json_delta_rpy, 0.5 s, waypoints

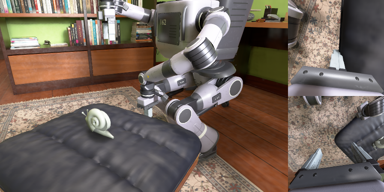R 449 -38 728, 0 0 -100, 0 100 0, 94. L 338 175 360, -4 -2 -100, 92 38 -5, 0. Camera 701 935 806, -38 -85 -36, -91 41 0

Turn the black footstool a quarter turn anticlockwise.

{"right": {"position": {"x": 0.5, "y": 0.1, "z": -0.3}}, "left": {"position": {"x": 36.4, "y": 17.4, "z": 0.2}, "rotation": {"roll": 1.2, "pitch": -2.7, "yaw": 0.0}, "grip": 0.01}}
